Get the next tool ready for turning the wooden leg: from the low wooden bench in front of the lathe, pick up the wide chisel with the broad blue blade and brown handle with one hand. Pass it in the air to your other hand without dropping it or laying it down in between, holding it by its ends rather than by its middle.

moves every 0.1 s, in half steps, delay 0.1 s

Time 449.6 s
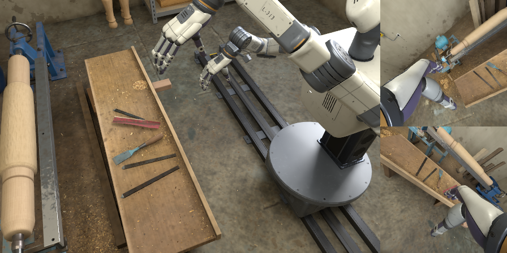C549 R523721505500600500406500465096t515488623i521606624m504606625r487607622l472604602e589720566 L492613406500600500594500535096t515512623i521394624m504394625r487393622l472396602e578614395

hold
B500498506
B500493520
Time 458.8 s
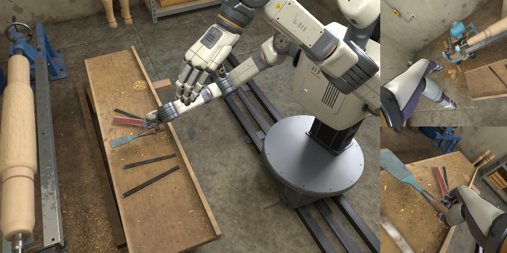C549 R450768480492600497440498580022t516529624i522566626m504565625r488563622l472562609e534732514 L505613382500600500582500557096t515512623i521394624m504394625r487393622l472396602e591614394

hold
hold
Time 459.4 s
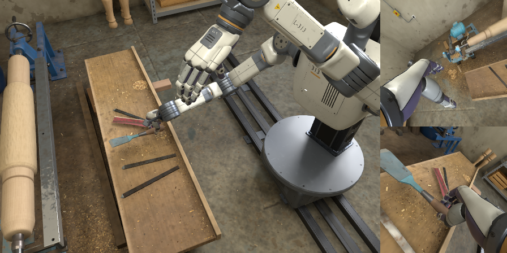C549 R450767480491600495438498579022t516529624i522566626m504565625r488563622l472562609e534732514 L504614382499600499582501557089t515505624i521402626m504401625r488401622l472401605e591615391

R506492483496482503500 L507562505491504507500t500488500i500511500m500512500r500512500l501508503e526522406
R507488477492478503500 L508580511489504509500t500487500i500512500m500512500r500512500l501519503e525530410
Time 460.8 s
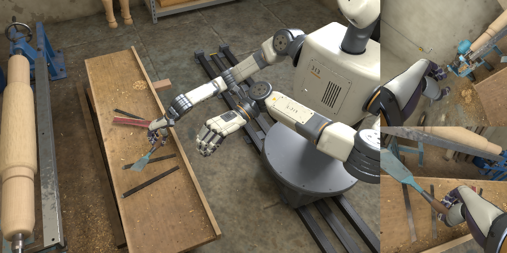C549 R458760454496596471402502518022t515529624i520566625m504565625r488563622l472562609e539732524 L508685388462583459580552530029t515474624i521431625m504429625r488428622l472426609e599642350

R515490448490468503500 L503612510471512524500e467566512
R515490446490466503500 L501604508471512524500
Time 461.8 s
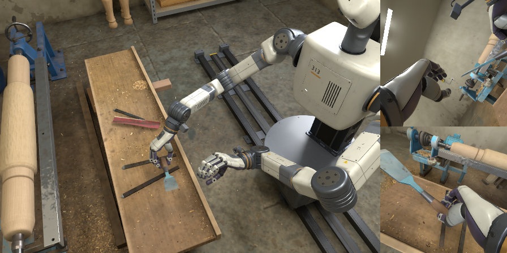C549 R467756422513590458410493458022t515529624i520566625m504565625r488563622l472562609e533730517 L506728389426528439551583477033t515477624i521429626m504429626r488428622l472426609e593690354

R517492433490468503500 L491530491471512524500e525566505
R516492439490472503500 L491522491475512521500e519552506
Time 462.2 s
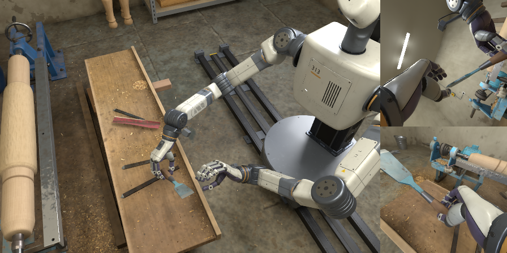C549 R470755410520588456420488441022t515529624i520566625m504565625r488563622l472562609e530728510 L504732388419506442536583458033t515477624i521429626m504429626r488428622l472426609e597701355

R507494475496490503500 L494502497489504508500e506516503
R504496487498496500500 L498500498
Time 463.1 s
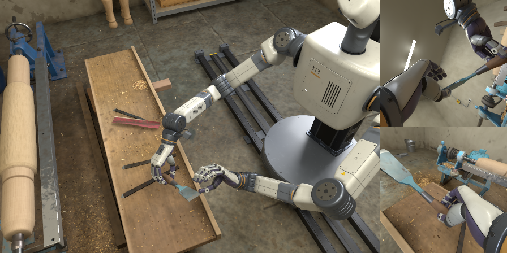C549 R471755406521587456423487437022t515529624i520566625m504565625r488563622l472562609e530728508 L501733386418498443531583453033t515477624i521429626m504429626r488428622l472426609e599705356

L465500476500500502500e488500514
R500498500 L471500480i500501500m500501500r500503500l500504500
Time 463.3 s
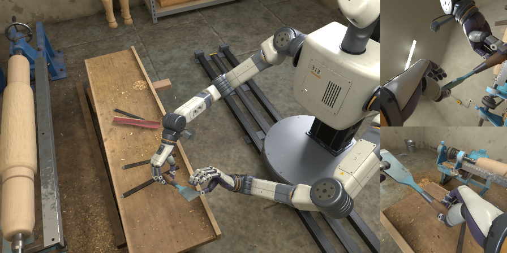C549 R471755406521587456423487437022t515529624i520566625m504565625r488563622l472562609e530728508 L497733383418498443530583453033t515477624i521429626m504429626r488428622l472426609e598706358

L478498485t501492499i500505499m500503499
L484498488t500497500i500503500m500503500
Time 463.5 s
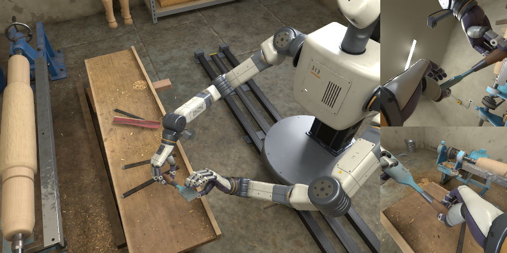C549 R471755406521587456423487437022t515529624i520566625m504565625r488563622l472562609e530728508 L493733381418497443530583453033t515477624i521429626m504429626r488429622l472427609e597706359

L491500493t501490498i500506499m500503499r500501500
Lt500501500i500499500m500499500
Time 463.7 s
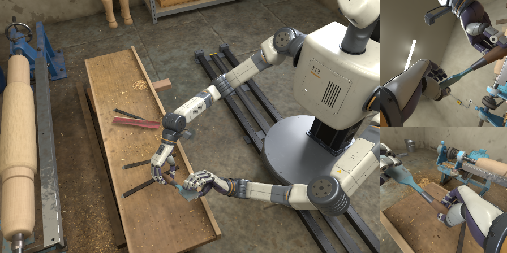C549 R471755406521587456423487437022t515529624i520566625m504565625r488563622l472562609e530728507 L491733380418497443530583453025t515473624i521433625m504432625r488431622l472430609e596706360

Lt500503501i500499500m500500501
Lt500500501i500503500m500504500r500505500l500505500
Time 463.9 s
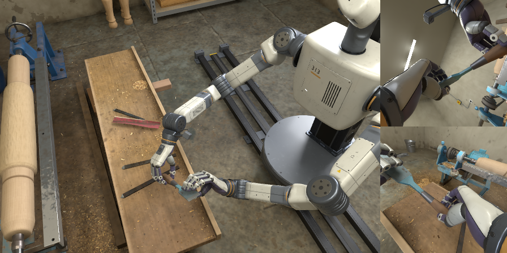C549 R471755406521587456423487437022t515529624i520566625m504565625r488563622l472562609e530728507 L491733379418497443530583453021t515470623i521435625m504432625r488431622l472430609e596706360

Li500504500m500505500
Lt500495500i500504500m500505500r500505500l500505500
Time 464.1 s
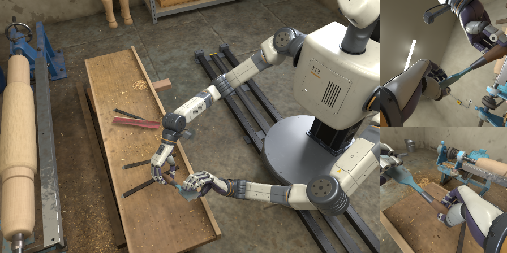C549 R471755406521587456423487437022t515529624i520566625m504565625r488563622l472562609e530728507 L491733379418497443530583453022t515472624i521435625m504434625r488434622l472433609e596706360

Lt500496500i500504500m500505500r500505500l500505500
Lt500496500i500504500m500505500r500505500l500505500
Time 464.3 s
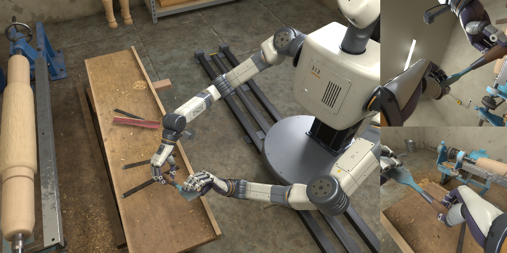C549 R471755406521587456423487437022t515529624i520566625m504565625r488563622l472562609e530728507 L491733379418497443530583453017t515469624i521437625m504437625r488437622l472436609e596706360

Lt500496500i500504500m500505500r500505500l501505500
Lt499496500i500504500m500505500r500505500l501505500
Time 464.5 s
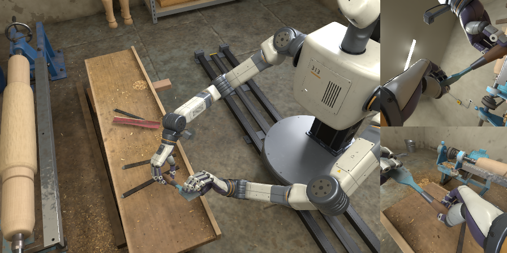C549 R471755406521587456423487437022t515529624i520566625m504565625r488563622l472562609e530728507 L491733379418497443530583453012t516467624i521440625m504440625r488440622l472438609e596706360

Lt499496500i500504500m500505500r500505500l500505500
Lt500496500i500504500m500505500r500506500l500505500
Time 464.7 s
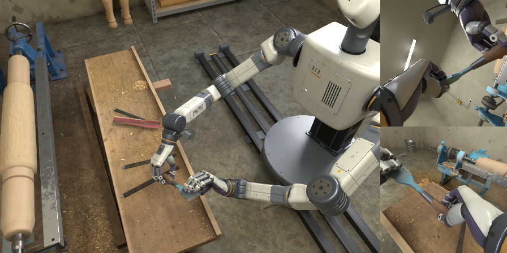C549 R471755406521587456423487437022t515529624i520566625m504565625r488563622l472562609e530728507 L491733379418497443530583453007t515465624i521442625m504443625r488443622l473441609e596706360

Lt500499500i500505500m500505500l500504500
Lt500500499i500505500m500501499r500501499
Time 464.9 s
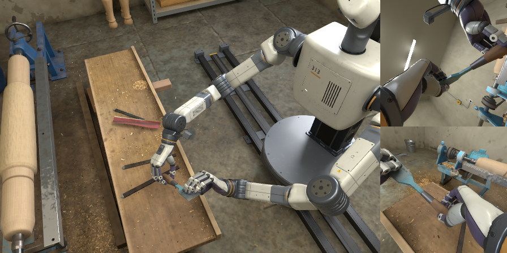C549 R471755406521587456423487437022t515529624i520566625m504565625r488563622l472562609e530728507 L491733379418497443530583453004t515464625i521444625m504445626r487446622l472445609e596706360

Lt501491498i500502499m500502499r500502499l500503500
Lt503476491i499508496m500505497r500503499
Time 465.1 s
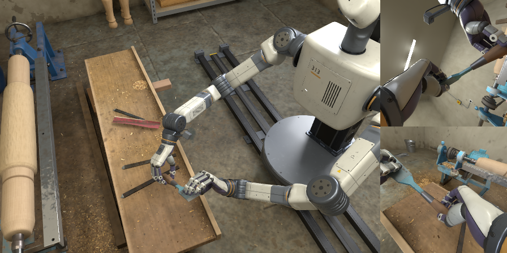C549 R471755406521587456423487437022t515529624i520566625m504565625r488563622l472562609e530728507 L491733379418497443530583453003t515465625i521447626m504447626r487447622l472447609e596706360

Lt504464483i499515492m500509496r501504498l500502500
Lt505463480i499518491m501511494r501506497
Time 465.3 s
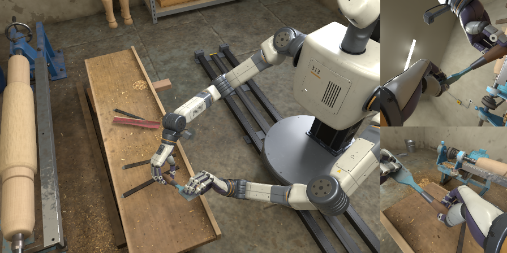C549 R471755406521587456423487437022t515529624i520566625m504565625r488563622l472562609e530728507 L491733379418497443530583453001t515462625i521447625m504447626r487447622l472448609e596706360

Ll501503499
Lr501505498
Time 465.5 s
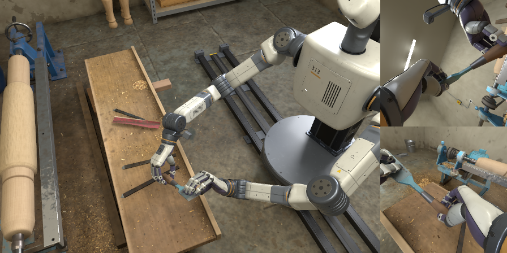C549 R471755406521587456423487437022t515529624i520566625m504565625r488563622l472562609e530728508 L491733379418497443530583453000t515461624i521448625m504447625r487447622l472449610e596706360

hold
Ll502502499
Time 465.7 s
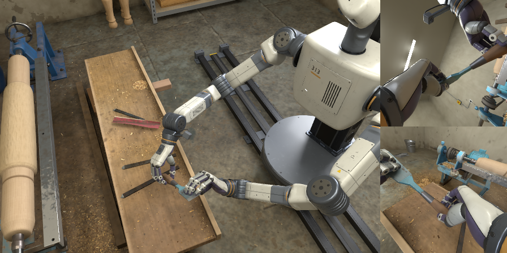C549 R471755406521587456423487437022t514529624i520566625m504565625r488563622l472562609e530728508 L491733379418497443530583453000t515461624i518448625m505447625r488447622l472450609e596706360

hold
R500500500t499518495i501489497m500495499r500497499
Rt501500500i500499500m500499500r500499500
Rt500498500i500502500m500502500r500502500l500502500
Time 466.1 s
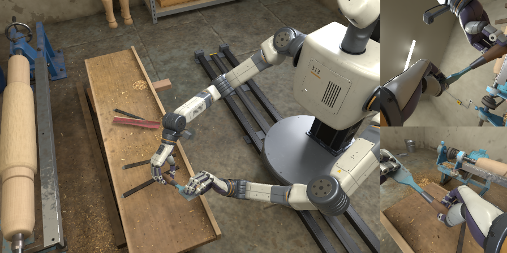C549 R471755406521587456423487438023t515528624i521566626m504565626r487563622l472562609e530728507 L491733379418497443530583453000t515461624i518448625m505447625r488447622l472450609e596706360

Rt500497500i499504500m500505500r500505500l500505500
Rt500496500i500506500m500506500r500506500l500509500
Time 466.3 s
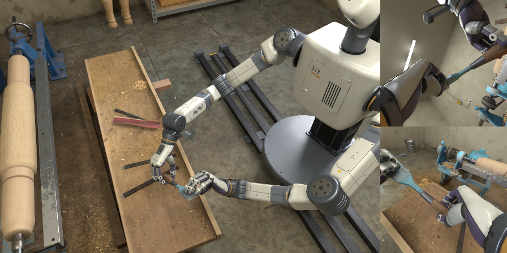C549 R471755406521587456423487438026t515526625i520567626m504566626r487563622l472562609e530728507 L491733379418497443530583453000t515461624i518448625m505447625r488447622l472450609e596706360

Rm500503500r500506500l500509500
Rt500498500i501500500
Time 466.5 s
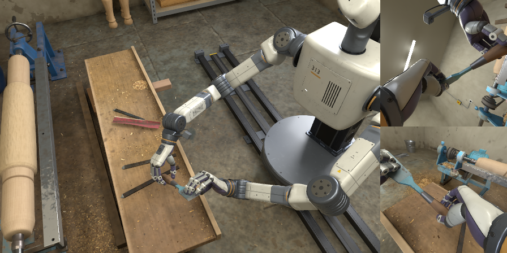C549 R471755406521587456423487437031t515524624i520570626m504570626r487567622l472567609e530728507 L491733379418497443530583453000t515462624i518448624m505447625r488447622l472450609e596706360

Rt500501500
R499494504t500490500i501509500m500511500r500511500l500512500
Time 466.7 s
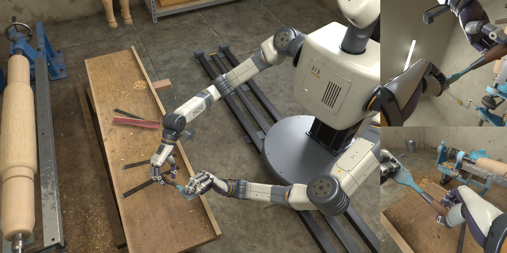C549 R471755406521587456423487437034t515522624i520572626m504571626r487571622l472573609e530728507 L491733379418497443530583453000t515462624i518448624m505447625r488447622l472450609e596706360

R496480513t500487500i500513500m500514500r500512500l500513500
R491462525r500511500
